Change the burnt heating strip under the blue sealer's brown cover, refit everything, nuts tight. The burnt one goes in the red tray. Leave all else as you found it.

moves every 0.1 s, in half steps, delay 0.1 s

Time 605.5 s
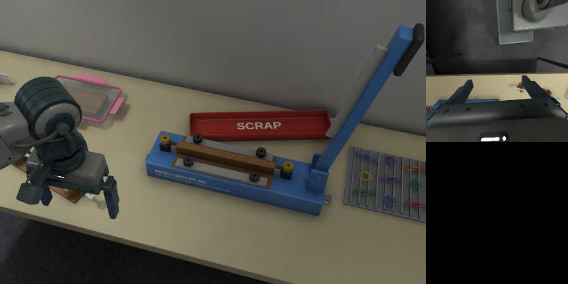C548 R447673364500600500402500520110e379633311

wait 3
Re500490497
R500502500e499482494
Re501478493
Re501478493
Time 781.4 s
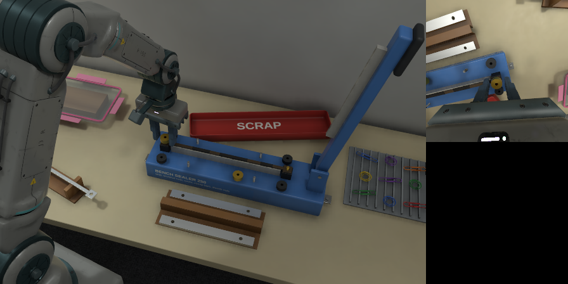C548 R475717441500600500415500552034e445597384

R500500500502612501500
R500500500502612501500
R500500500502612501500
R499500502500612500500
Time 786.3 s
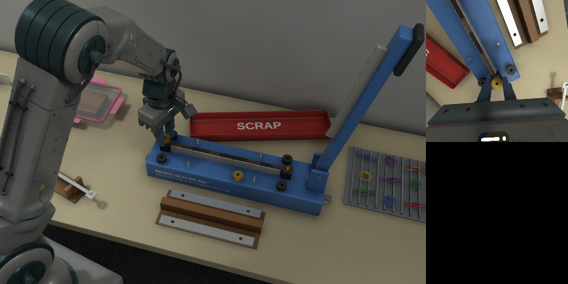C548 R475717442500600500448500414024e453598380

R499500502498388499500
R499500502498388499500
R499500502499388502500
R499500502497388501500
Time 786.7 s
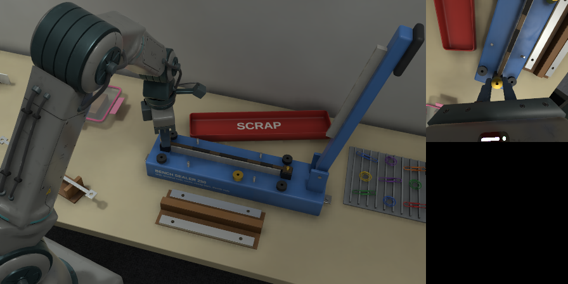C548 R475717441501600500528500404024e458600377

R500500500498388499500
R500500500500396500500
R499494502499434502500
R499488502499474502500
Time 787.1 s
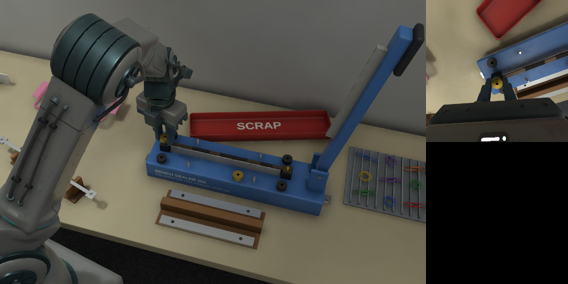C548 R475717441501600500589499454024e465602374

R497488501
hold
R501500498500502500500
hold
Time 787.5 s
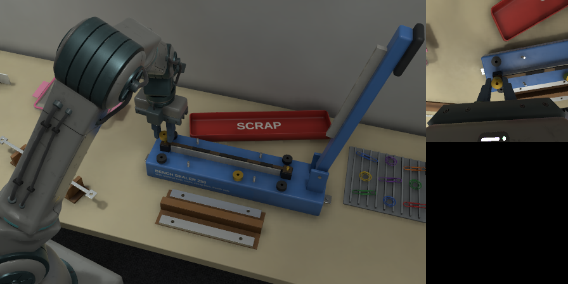C548 R475715442500600500593500464024e466602373

R503500499
R510494492500504500500
R526492481500508500500
R550492464500514500500
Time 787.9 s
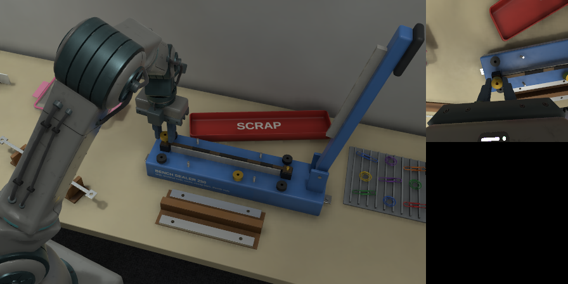C548 R476715441500600500593500463024e466602372

R571494451500520500500
R581498445500524500500e519502458
R581504445500524500500e534510456
R561518458500518500500e535516468
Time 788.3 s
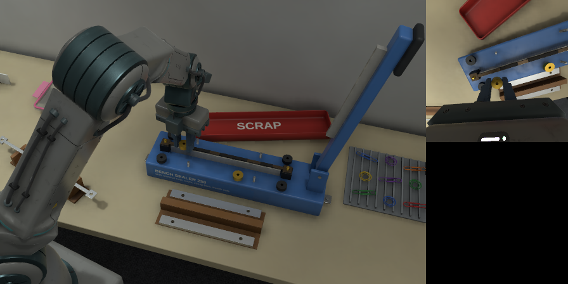C548 R489713432500600500587500451024e468601365

R539532472500510500500e529518489
R518544489e523518506
R506546496499502497500e522518515
R500534500e514514513
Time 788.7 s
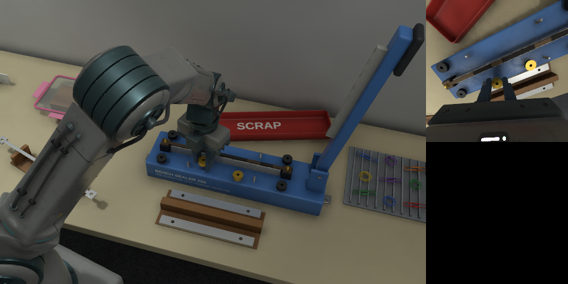C548 R499720425499600500582501443024e475605361

R498518499e507508508
R499506502e503502503
Re504502502
hold
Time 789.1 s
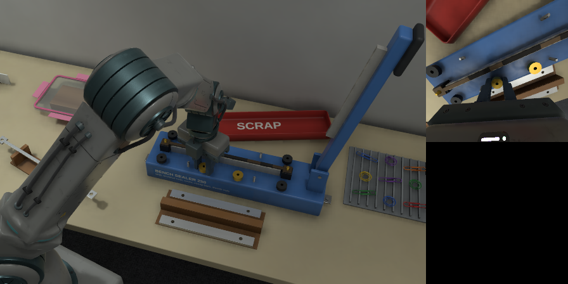C548 R499724425501600500582499442024e477606363

hold
R499504502502500501510
R499504502502500501506
hold
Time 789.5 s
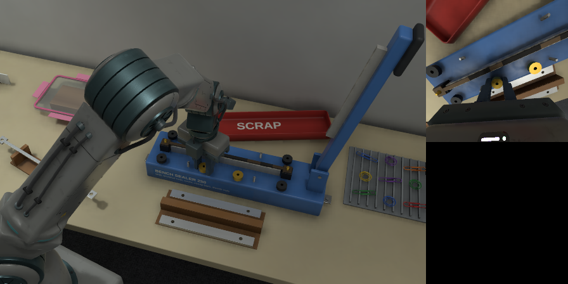C548 R499724425500600500582500442024e477607363

R500502500
R500494500
R500480500
R500460500498504499500
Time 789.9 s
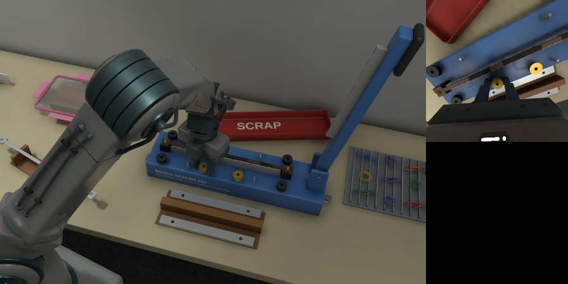C548 R499724425500600501582500443030e477607363

R502444501498510499500
R509448504500528500500
R520466509502554501500
R528486515502578501500
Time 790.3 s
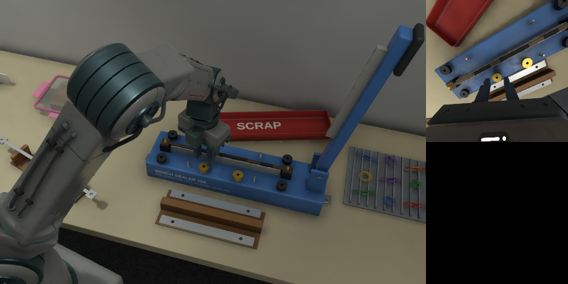C548 R500714426500600500576500435030e472603360

R534496518500592500500
R534498516500596500500
R534498516500596500500
R529500513501584498500
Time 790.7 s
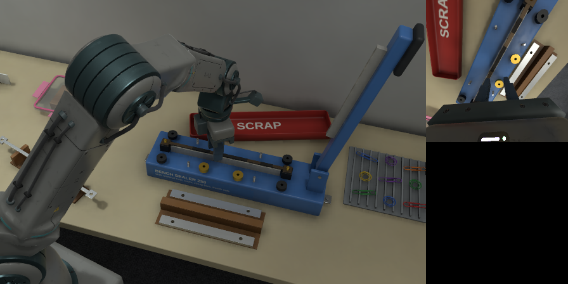C548 R506712429500600500523500403030e471603366

R521500512501562498500
R513500506500538500500
R505500503500516500500
R502500501
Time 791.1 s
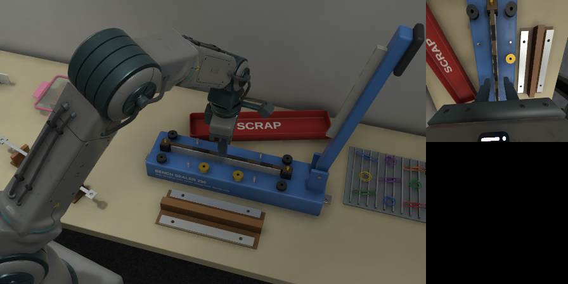C548 R511712431500600500475500403030e471604370

hold
hold
R500506500500500500481
R500514500
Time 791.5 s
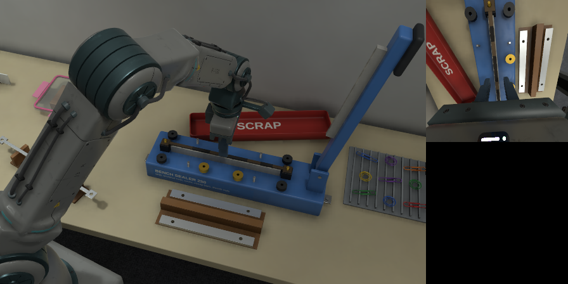C548 R511712431500600500474500404030e471604370

R499522502
R499526502
R499524502
R500520500
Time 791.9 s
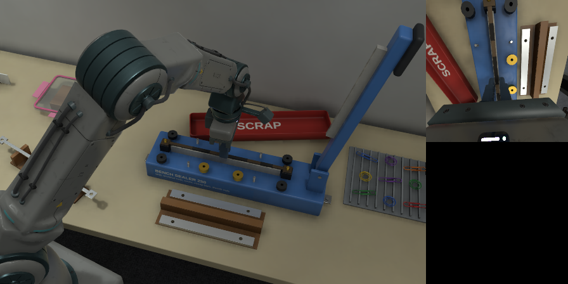C548 R511717432500600500473500404011e472606371

R500514500
R502510501
hold
hold
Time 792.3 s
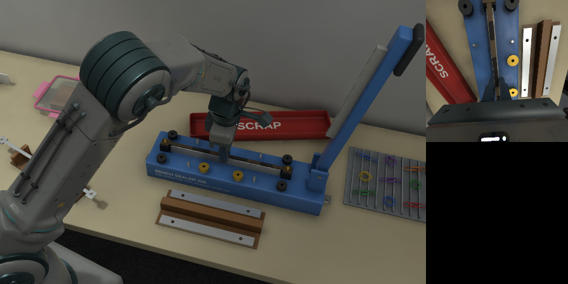C548 R511719432500600500473500404011e473607372

R500506500500500500497
hold
R500506500500500500497
hold
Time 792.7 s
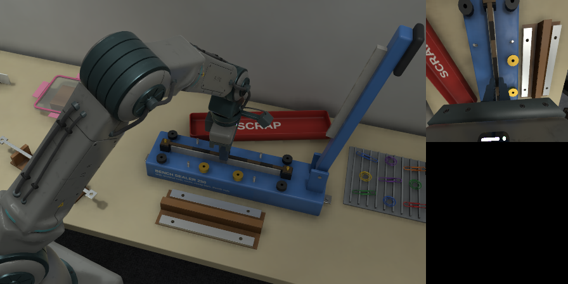C548 R511719432500600500474500404007e473607372

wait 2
R500496500
R500486500
R500470500
R500462500
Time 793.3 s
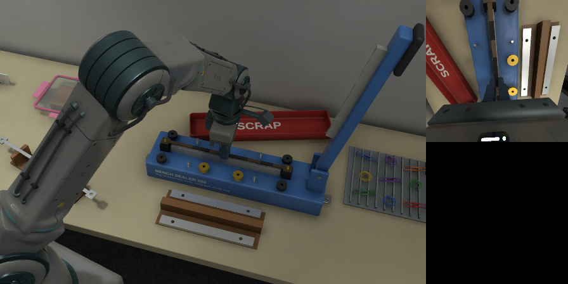C548 R511717432500600500474500404007e473606372

R503468508500494500500
R509478519500486500500
R521486541500476500500
R535488562500468500500
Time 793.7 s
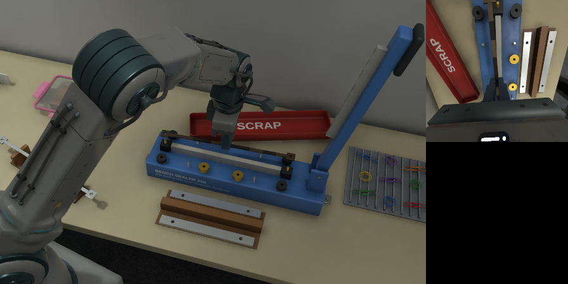C548 R512711435500600500480500402007e472605371

R551494581500468500500
R563500588500472500500
R573504591500482500500
R576506588501490498500
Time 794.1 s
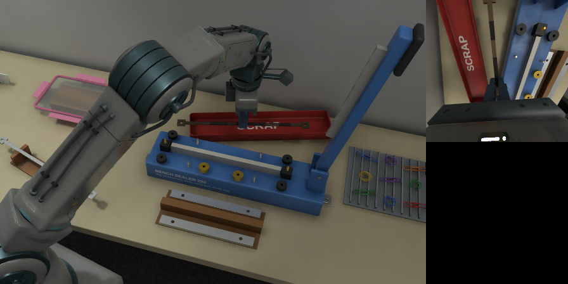C548 R524710451499600500502500400007e480616380

R573512580501494498500
R562516571501496498500
R545518551501496498500
R527516532
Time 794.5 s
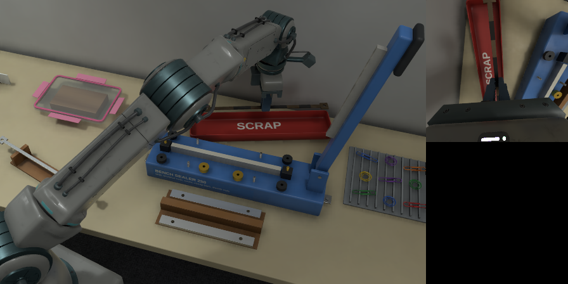C548 R538713467500600500506500400007e488636395

R513508515
R504502506500500500500
hold
hold
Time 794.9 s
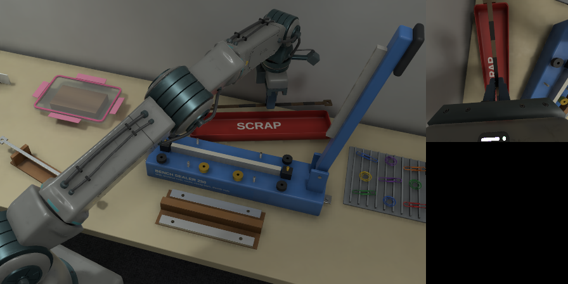C548 R541715470500600500507500400007e489644400

R487510500
R469520501
R451532502501502498500
R440540501
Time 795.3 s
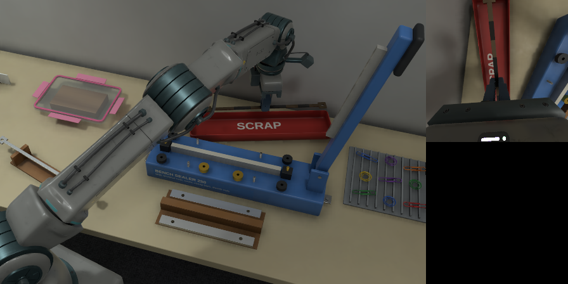C548 R536718471500600500507500400007e488642399

R438548500500502500500
R448554503
R468560503
R487562500
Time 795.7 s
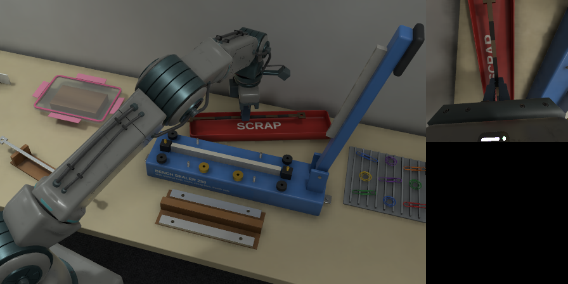C548 R524729471500600500506500400007e486637398

R498548499
R500528500
R500522500
hold
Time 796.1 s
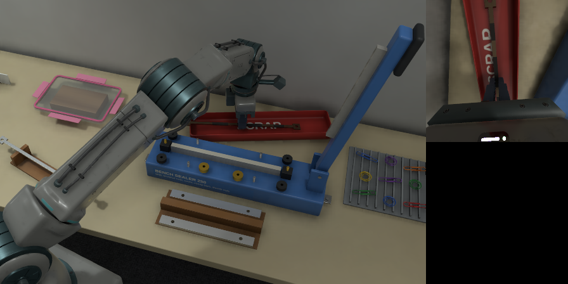C548 R524734471501600500506500400007e486639400

hold
R500512500
R500500500
R503482499
R509466500
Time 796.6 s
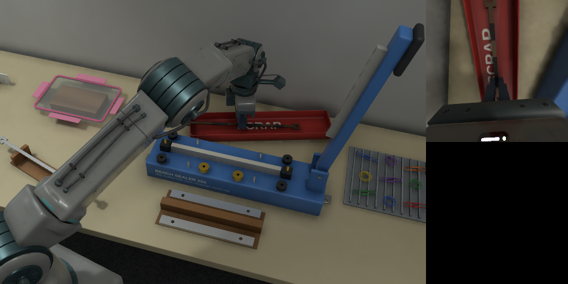C548 R524734471501600500506500400007e486639400

R526468501502502501500
R543484502
R555496501
R554500503
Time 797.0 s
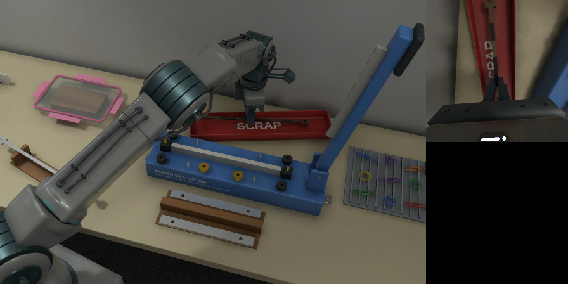C548 R530729471500600500505500400007e487640399

R541512501
R526524501
R513532501
R504532502
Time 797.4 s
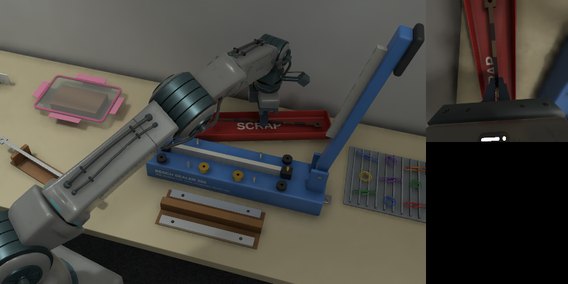C548 R538733471500600500505500400007e490648401

R500524500
R500516500
hold
R500502500499500502500
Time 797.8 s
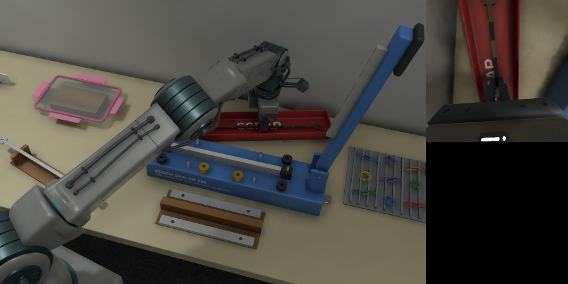C548 R538737472501600500505500400007e490651402

R498500499
hold
R498500499500500500519
R500500500
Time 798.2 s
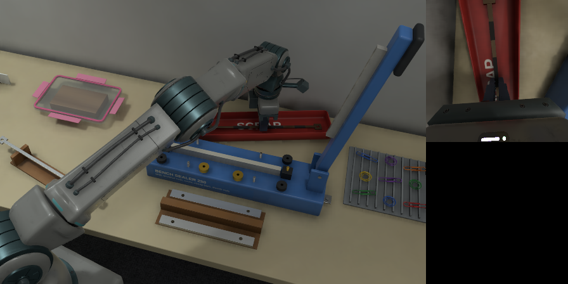C548 R538737472500600500505500400008e490651402

hold
hold
R500498500
R500486500
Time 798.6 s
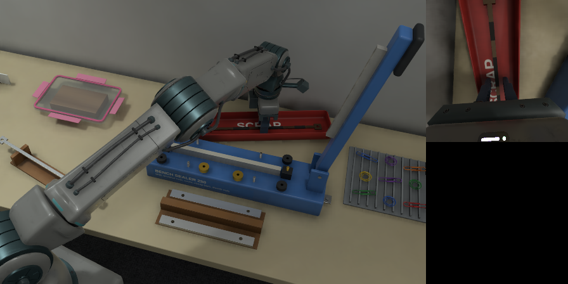C548 R538737472500600500505500400026e490651402

R500472500
R498448499
R498430499
R496418498
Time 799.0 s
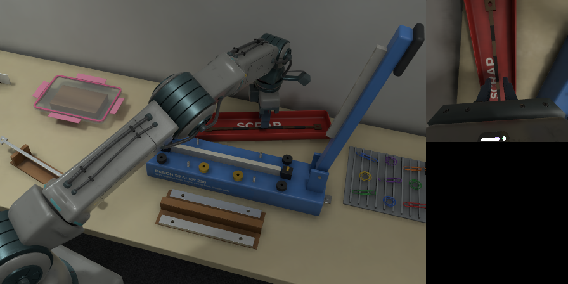C548 R538729472500600500505500400026e490648402

R489418495
R467432485500502500500
R444452474500506500500
R418474462500508500500
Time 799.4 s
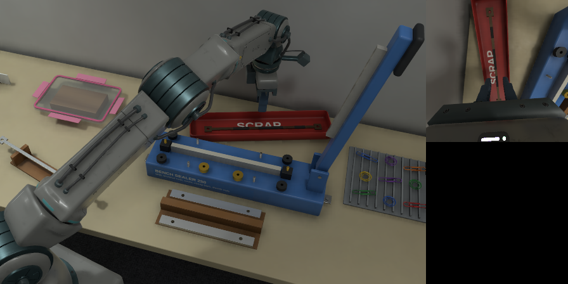C548 R533714470500600500504500400026e487638398

R399488456499510502500
R388494451499510502500e455416450
R387496450500512500500e451424453
R387498448500512500500e444430459
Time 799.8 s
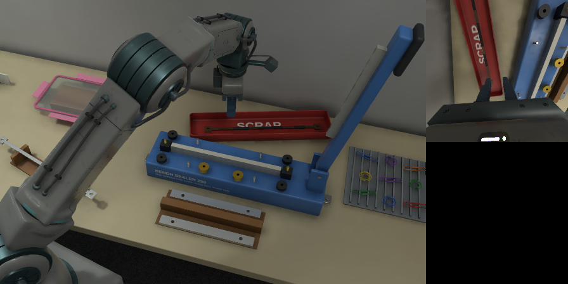C548 R512711460500600500497500400026e478619388

R387498450499514502500
R387500450499516502500
R387500448499516502500
R387502448499516502500
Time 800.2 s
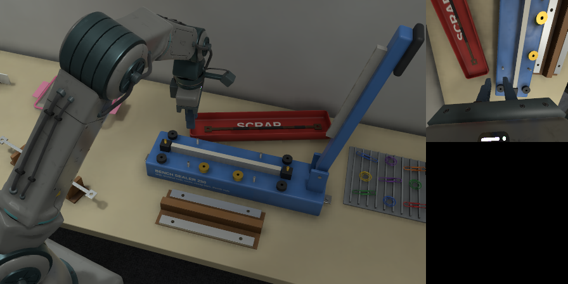C548 R491711451501600500487500401026e465605380

R389502449499518502500
R389504449499520502500
R389504449500520500500
R389506449500520500500
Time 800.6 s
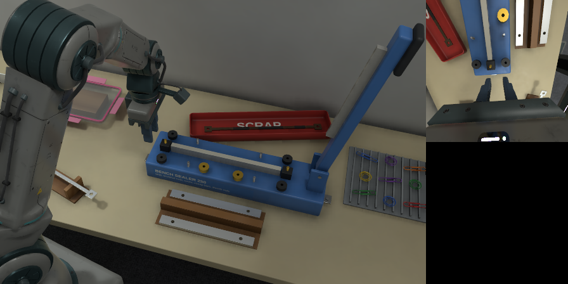C548 R464711439500600500472500404026e451595374

R387506448501520503500
R390510447501520503500
R393512446499520502500
R396514450499520502500
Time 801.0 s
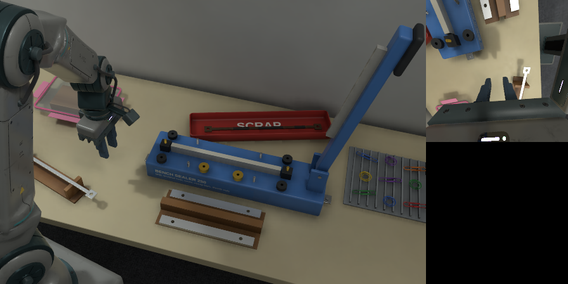C548 R441713427500600501458501409026e436590368

R405514454500518500500
R428512465500512500500
R455508477499508502500
R478504490
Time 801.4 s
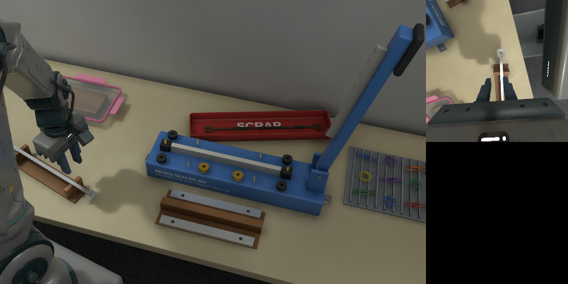C548 R423715418501600500448501415026e427588363

R493502497
hold
hold
hold
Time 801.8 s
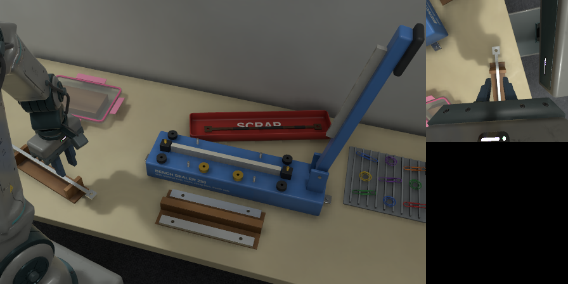C548 R421716418500600500447500415026e426588363

R487506509500502500500
R472512518
R453522531
R439528536
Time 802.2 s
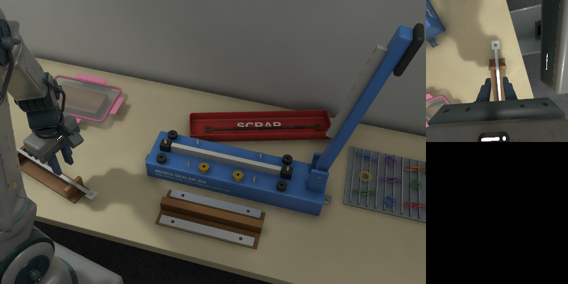C548 R417718420500600500446500416026e427588366

R435530540
R441530537500502500500
R460528525
R479528512
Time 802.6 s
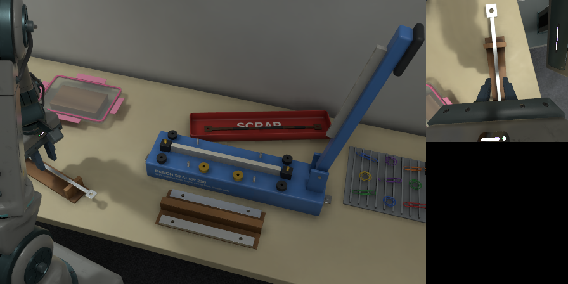C548 R404724428500600499446500416026e428593381

R491522505502500501500
R497516501
R500508500
hold
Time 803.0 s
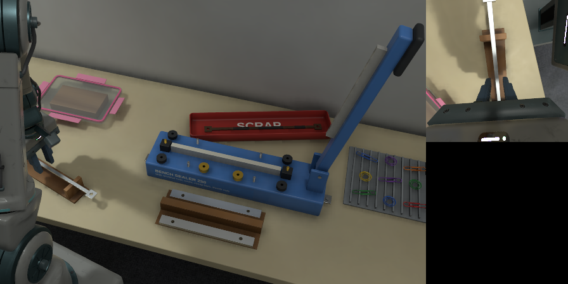C548 R403729429500600500446500416026e427596387

hold
hold
R501500498500500500495
hold
R500500500500500500495
